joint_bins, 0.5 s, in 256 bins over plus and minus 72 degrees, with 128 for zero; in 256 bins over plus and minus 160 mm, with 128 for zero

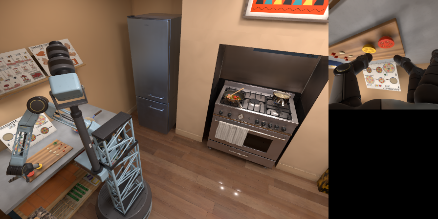R joints -34 41 35 116 -80 64 58, 507 447 92, 60 -25 -76, 42 91 3, 59, tips 0 -43 176, 30 124 157, 0 40 178, -30 125 157. Torso joints 489. Base. Camera -882 619 1288, 41 -71 -57, -87 -50 0

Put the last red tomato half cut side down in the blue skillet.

125 130 127 125 128 131 129 101 128 128 128 128 128 128 128 128 128 128 128 128 128 128 128 128
